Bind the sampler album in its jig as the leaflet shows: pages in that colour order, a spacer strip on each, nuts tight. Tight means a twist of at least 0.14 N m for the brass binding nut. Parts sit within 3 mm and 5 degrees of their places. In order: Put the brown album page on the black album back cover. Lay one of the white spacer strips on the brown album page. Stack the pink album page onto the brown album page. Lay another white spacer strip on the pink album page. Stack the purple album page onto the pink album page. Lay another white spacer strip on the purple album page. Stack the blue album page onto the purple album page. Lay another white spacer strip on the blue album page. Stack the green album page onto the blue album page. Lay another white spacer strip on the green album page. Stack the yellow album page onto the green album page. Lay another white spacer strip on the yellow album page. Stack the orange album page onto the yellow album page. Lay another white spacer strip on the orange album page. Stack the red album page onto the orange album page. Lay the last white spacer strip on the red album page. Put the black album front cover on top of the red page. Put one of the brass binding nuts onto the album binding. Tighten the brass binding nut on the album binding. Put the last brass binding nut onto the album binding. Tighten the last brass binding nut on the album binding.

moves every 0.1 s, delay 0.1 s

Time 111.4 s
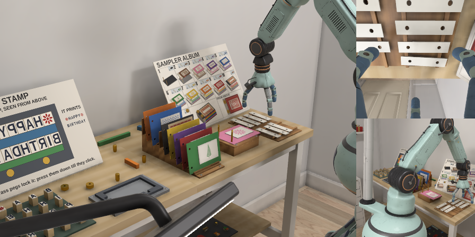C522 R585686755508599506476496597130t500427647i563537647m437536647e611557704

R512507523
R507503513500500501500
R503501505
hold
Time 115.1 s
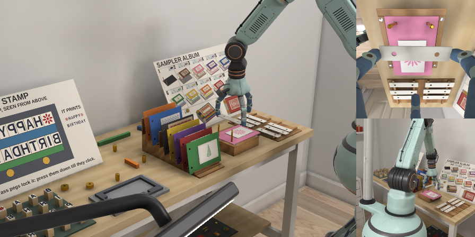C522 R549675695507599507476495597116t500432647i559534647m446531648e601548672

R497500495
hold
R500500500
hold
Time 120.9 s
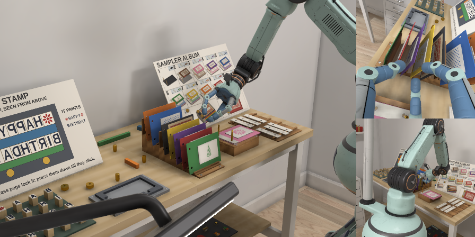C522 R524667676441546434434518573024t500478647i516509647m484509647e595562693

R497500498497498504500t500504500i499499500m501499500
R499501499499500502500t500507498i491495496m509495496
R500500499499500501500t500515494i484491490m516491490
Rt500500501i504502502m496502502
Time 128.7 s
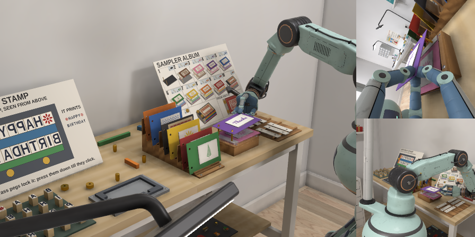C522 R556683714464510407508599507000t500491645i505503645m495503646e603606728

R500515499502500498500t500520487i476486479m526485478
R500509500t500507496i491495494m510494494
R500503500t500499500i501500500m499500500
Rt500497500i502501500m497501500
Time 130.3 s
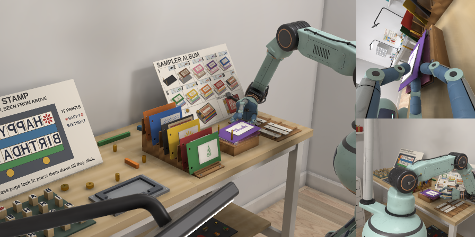C522 R556687714464512407509599509020t500482646i515509646m485509647e602609728

R505500512t500494500i506504500m494503500
R509496516503499500500t500482500i516509500m484509500
R512491517506497500500t500472500i525515500m475514500
R516486514511495499500t500465500i531518500m469518500
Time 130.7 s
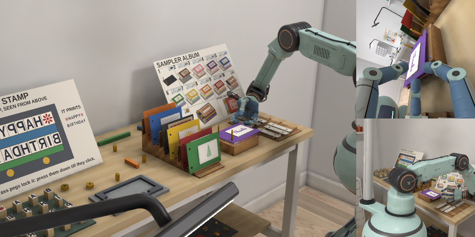C522 R559686720466515407509599512042t500470647i525514646m475514647e605608730

R519484510515494498500t500463500i533519500m467519500
R520488506517493498500t500476500i525515500m475515499
R518493505518493499500t500486499
R517497505518493499500
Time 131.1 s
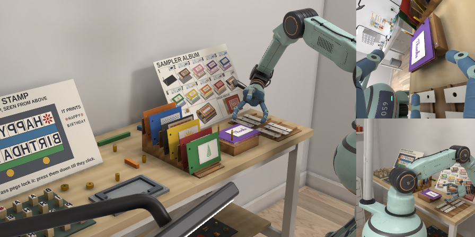C522 R567682724474536410509593535123t500430647i560535647m440535647e609591727

R516500504517493498500
R517502504518493498500
R517502503518493498500
R516502503518493498500
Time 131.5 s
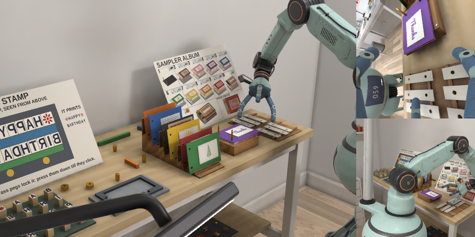C522 R575682726483559421506580559130t500427647i563537647m437537647e611578722

R516502503518492498500
R516502503517492498500
R516502503517493498500
R516502503518493498500
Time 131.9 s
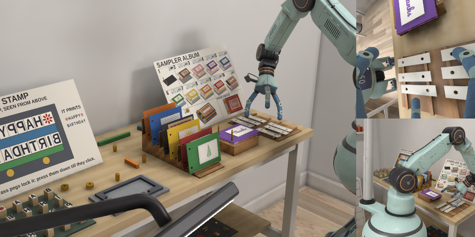C522 R582684728493578438500562578130t500427647i563537647m437537647e612567715

R516502503518493498500
R516502503517493498500
R517503503517493499500
R517503502518493499500
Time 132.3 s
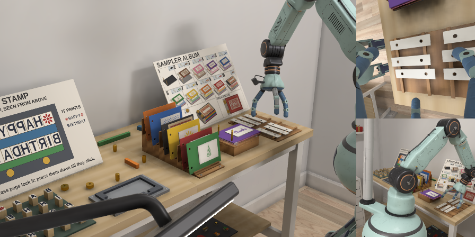C522 R591686730501593464491536593130t500427647i563537647m437537647e615557707

R516503502518494498500
R516503502518494498500
R517503503517493498500
R515502503516494498500
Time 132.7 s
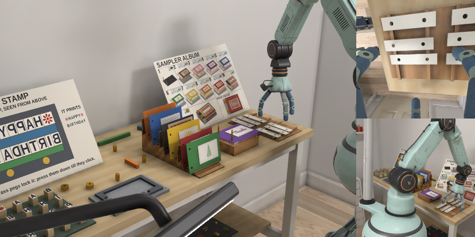C522 R599688732505599490482511598130t500427647i563537647m437537647e617550699

R512502502513495498500
R508502500509497499500
R504501500505498500500
R502500500
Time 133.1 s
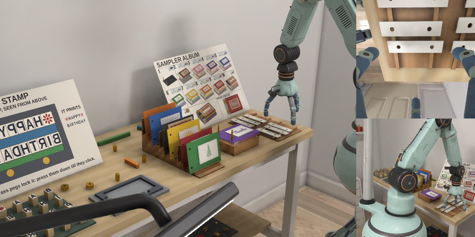C522 R602688733506600505476497597130t500427647i563537647m437537647e618548696

hold
hold
R507510506
R513519510501500500500
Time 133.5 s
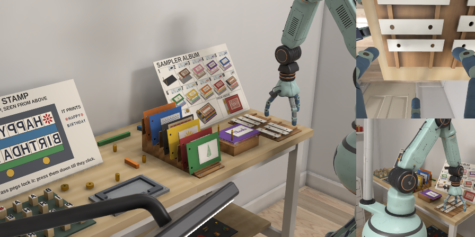C522 R603689733506600505476496597130t500427647i563537647m437537647e618549698

R510520508
R504516503
R498509498
R494504494
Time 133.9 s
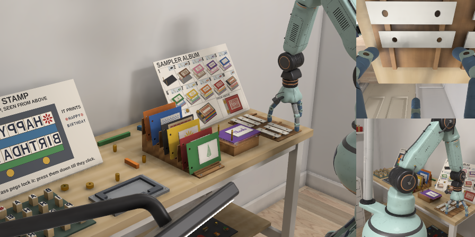C522 R606697736506600506476496597130t500427647i563537647m437537647e616553703

R493501493
R493501493t500507500i498497499m504497500
R494501495
R497501497i497496500m504497500
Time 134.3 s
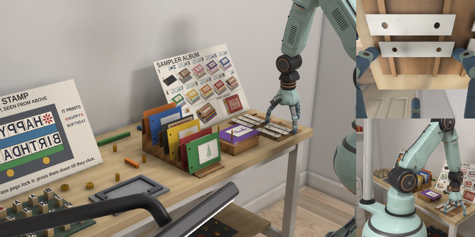C522 R603697733506600506476495597125t500430646i561537646m440535647e614553701

Rt500499500i499498500m501499500
Rt500502501i495496502m504498501
hold
Rt500504501i495496501m505497501
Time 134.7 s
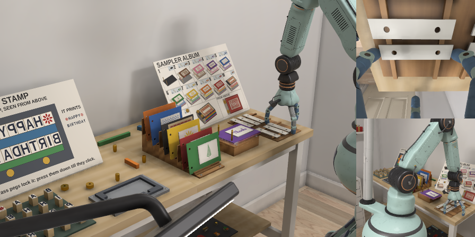C522 R603697733506600506476495597121t500430647i560536647m443533647e614553701

R500500499
R500494499m502499500
R499486499t500504500i496496501m502499500
R496470496
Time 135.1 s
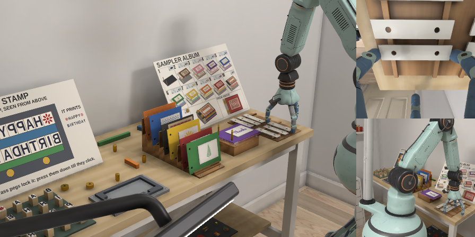C522 R603694732506600506476495597115t500432647i558535647m446531647e615551699

R491458493
R482459485
R472469478
R464482474
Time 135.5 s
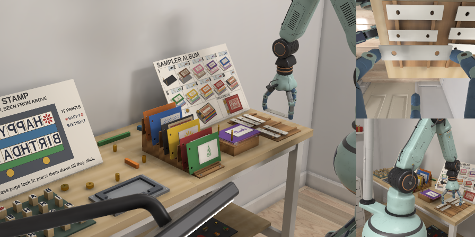C522 R595677726506600507476495597115t500432647i557535647m447531647e620541685

R460493472
R458498470m499500500
R458499470499500500500i497497500
R458500470i498497500
